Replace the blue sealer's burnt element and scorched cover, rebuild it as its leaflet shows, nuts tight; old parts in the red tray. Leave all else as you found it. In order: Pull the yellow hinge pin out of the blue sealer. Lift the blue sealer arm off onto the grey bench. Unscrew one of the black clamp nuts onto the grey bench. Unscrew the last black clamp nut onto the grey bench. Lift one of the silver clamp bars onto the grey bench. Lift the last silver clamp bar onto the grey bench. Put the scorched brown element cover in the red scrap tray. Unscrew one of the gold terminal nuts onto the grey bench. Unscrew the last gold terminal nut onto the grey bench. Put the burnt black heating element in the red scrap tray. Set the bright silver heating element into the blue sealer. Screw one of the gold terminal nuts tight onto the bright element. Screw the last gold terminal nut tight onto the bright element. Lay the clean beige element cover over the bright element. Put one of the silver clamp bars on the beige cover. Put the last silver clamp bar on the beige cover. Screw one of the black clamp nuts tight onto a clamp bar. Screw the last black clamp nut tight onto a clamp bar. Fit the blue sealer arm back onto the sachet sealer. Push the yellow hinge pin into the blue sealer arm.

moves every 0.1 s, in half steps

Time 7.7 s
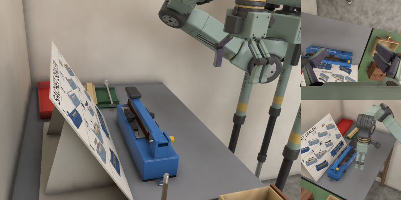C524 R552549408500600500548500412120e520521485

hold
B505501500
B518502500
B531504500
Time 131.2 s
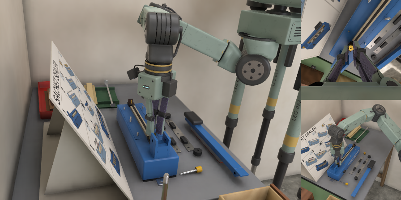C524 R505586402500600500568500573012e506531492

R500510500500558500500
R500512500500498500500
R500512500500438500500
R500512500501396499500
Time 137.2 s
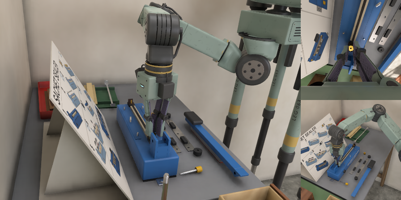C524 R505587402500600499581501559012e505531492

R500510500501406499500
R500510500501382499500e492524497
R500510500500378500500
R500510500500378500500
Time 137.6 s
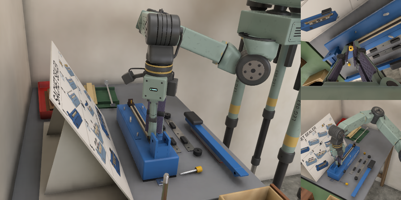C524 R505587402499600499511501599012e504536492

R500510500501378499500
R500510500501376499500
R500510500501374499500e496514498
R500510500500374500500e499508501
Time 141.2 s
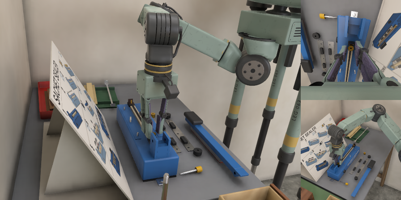C524 R505586402500600500405500469022e506531492

R499502501500622500500e501498501
R500500500500622500500e499502501
R500500500501622501500e500500500
R500502500501620501500e499504499
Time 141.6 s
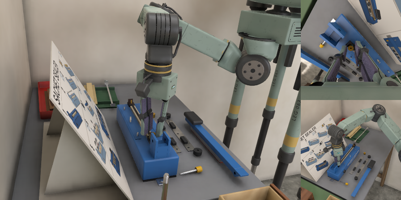C524 R505587402500600500416500555022e505531492

R500502500500622500500e500500500
R500500500500622500500e499504501
R500500500500620500500e500502500
R500500500500622500500e501496501
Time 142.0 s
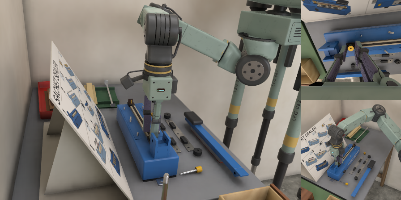C524 R505587402500600500490500600022e505532492

R500500500501622501500e500500500
R500502500501622501500e499502499
R500504500500622500500e497508500
R500504500500610500500
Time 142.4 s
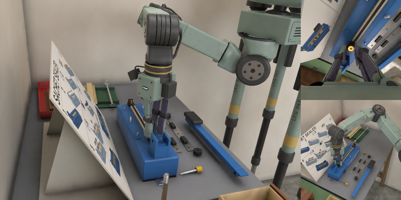C524 R505587402500600500572500570022e505532492

R500502500500572500500
R500500500500526500500
hold
hold
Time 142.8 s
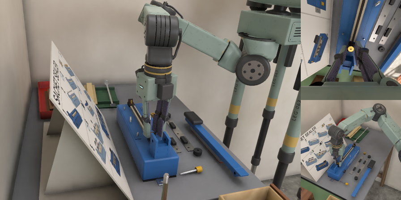C524 R505587402500600500585500553022e506530492

R500500500500450500490
R500500500500400500500e486538497
R500500500500380500500
R500500500500380500500
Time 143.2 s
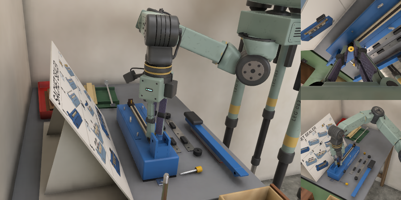C524 R505587402500600500541500591015e504536492

R501500501500380500500
R501500501500376500500
R501500501500378500496e496514498
R500500500500380500500e499504499
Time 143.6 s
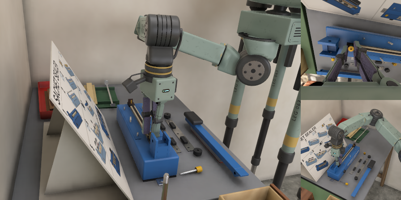C524 R505587402500600500446500584015e502541491

R499500501501382499500
R499500501501380499500e501496501
R499500501500380500500
R499500501499378501500e499506501
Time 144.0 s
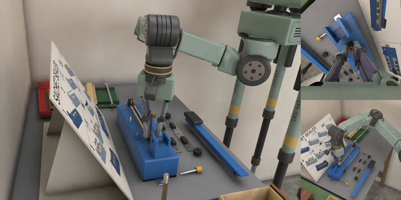C524 R505587402500600500401500511014e502542491

R499500501500378500500e501494501
R499500501500380500500
R499500501500378500500e501494501
R499500501499378499500e501494501
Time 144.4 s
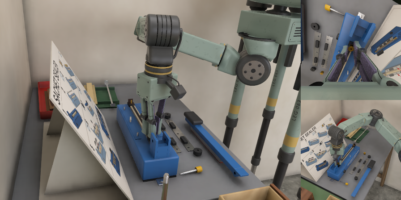C524 R505587402500600500429500429014e502542491

R500500500500380500500
R500500500500378500500e501496499
R500500500500378500500
R500500500500380500500e499504499
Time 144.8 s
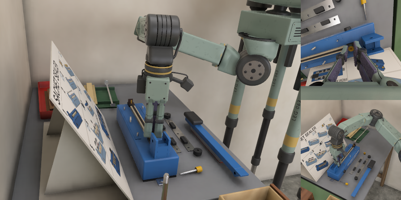C524 R505587402500600500510500401014e502542491

R499500499499378499500e501494501
R500500500500378500500
R500500500500380500500
R500500500500388500500
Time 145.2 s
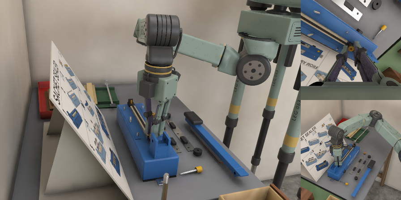C524 R505587402500600500584500446014e501544491

R500498500500428500500
R500494500500474500500
hold
hold
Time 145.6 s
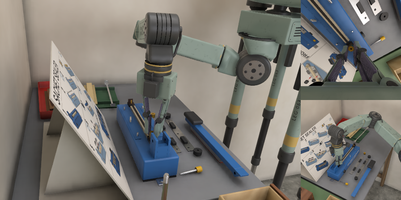C524 R505586402500600500594500465014e501546490

hold
R500488500e507472504
R501476499500504500500e513450505
R506470500500516500500e513454505
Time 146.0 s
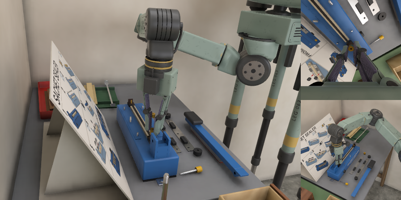C524 R505584402500600500593500464014e502540490

R511476500500534500500
R518486499500562500500
R527494499500584500500e507478502
R531500501500600500500e508476503
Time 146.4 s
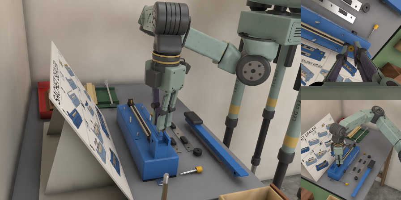C524 R510581402500600500564500423014e504534491

R534500501500610500500
R537500501501612499500
R535498499500610500500e513468502
R533500499500608500500e501496499
